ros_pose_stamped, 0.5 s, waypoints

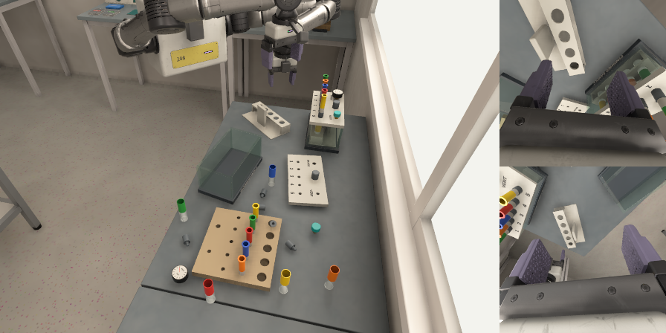R 563 64 367, 0 0 -100, 0 -100 0, 94. L 384 218 180, 0 0 -100, 38 92 0, 73. Base. Camera 1248 -496 739, -62 41 -67, 55 84 1
right_pose: {position: {x: 0.5628, y: 0.0645, z: 0.3667}, orientation: {x: 1.000, y: -0.001, z: 0.000, w: 0.000}}
right_gripper: {position: 0.0940}
left_pose: {position: {x: 0.3838, y: 0.2175, z: 0.1799}, orientation: {x: -0.194, y: -0.981, z: 0.000, w: 0.002}}
left_gripper: {position: 0.0725}
base: {forward: 0.0000, left: 0.0000, turn_left: 0.000}

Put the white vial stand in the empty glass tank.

right_pose: {position: {x: 0.5626, y: 0.0643, z: 0.3666}, orientation: {x: 1.000, y: 0.000, z: 0.000, w: 0.000}}
left_pose: {position: {x: 0.3762, y: 0.1370, z: 0.1086}, orientation: {x: 0.006, y: -1.000, z: -0.002, w: -0.001}}
left_gripper: {position: 0.0320}
base: {forward: 0.0000, left: 0.0001, turn_left: 0.000}
